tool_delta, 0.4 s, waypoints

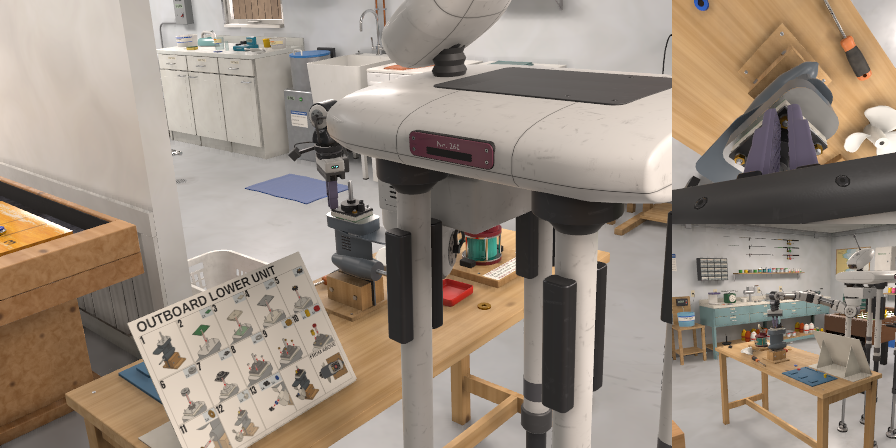R -50 578 1806, 0 100 0, -24 0 97, 9. Base. Camera 858, -2 33 94, 100 7 0

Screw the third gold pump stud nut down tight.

R500502501500500532491 B500500500
